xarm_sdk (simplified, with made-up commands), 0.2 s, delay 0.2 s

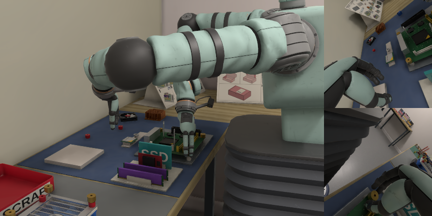R 291 22 37, -1 0 -100, -17 99 0, 22, tips 13 22 104, 20 57 105, 5 56 105. L 497 100 130, 0 0 -100, -35 94 0, 28, tips 13 -19 105, 20 -60 106, 6 -59 105. Base. Camera 82 979 449, 28 -92 -27, -96 -29 0
right.set_servo_cartesian([291.1, 21.8, 37.3, -180.0, -0.4, -170.2])
right.set_gripper_position(234)
right.move_thumb(13.0, 21.8, 104.3)
right.move_index(19.7, 56.8, 105.2)
right.move_middle(5.4, 56.4, 105.1)
left.set_servo_cartesian([496.6, 99.9, 130.2, -180.0, -0.2, -159.6])
left.set_gripper_position(293)
left.move_thumb(12.8, -19.1, 104.7)
left.move_index(19.9, -59.6, 105.6)
left.move_middle(5.7, -59.4, 105.4)
base.move(0.0, 0.0, 0.0)

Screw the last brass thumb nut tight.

right.set_servo_cartesian([291.1, 21.9, 37.2, -180.0, -0.4, -170.2])
right.set_gripper_position(105)
right.move_thumb(13.1, 28.1, 104.3)
right.move_index(19.8, 48.7, 105.3)
right.move_middle(5.5, 48.3, 105.2)
left.set_servo_cartesian([496.6, 100.1, 130.2, -180.0, -0.2, -159.6])
left.set_gripper_position(295)
left.move_thumb(13.1, -18.4, 105.0)
left.move_index(19.6, -60.0, 105.9)
left.move_middle(5.6, -59.5, 105.3)
base.move(0.1, 0.1, 0.0)
